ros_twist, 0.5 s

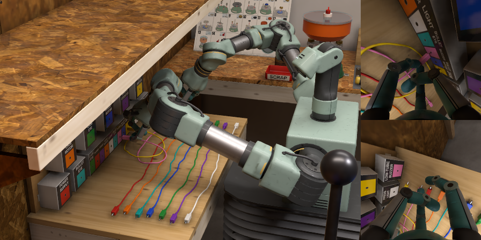R 535 -323 75, 57 -16 -81, -78 21 -59, 29, tips 0 28 102, 17 10 147, -17 10 147. L 617 -70 39, 54 -7 -84, 84 3 54, 15, tips 0 -28 101, 7 -6 143, -7 -5 143. Base. Camera -33 1433 846, 28 -86 -42, -95 -30 -1

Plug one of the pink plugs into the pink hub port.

right_twist: {linear: {x: 0.000, y: 0.000, z: 0.000}, angular: {x: 0.00, y: 0.00, z: 0.00}}
right_gripper: {position: 0.028}
right_thumb: {thumb_x: 0.000, thumb_y: 0.000, thumb_z: 0.000}
right_index: {index_x: 0.000, index_y: 0.000, index_z: 0.000}
right_middle: {middle_x: 0.000, middle_y: 0.000, middle_z: 0.000}
left_twist: {linear: {x: 0.030, y: 0.007, z: 0.006}, angular: {x: 0.00, y: 0.00, z: 0.00}}
left_gripper: {position: 0.002}
left_thumb: {thumb_x: 0.000, thumb_y: 0.000, thumb_z: 0.000}
left_index: {index_x: 0.000, index_y: 0.000, index_z: 0.000}
left_middle: {middle_x: 0.000, middle_y: 0.000, middle_z: 0.000}
cmd_vel: {linear: {x: 0.000, y: 0.000}, angular: {z: 0.000}}
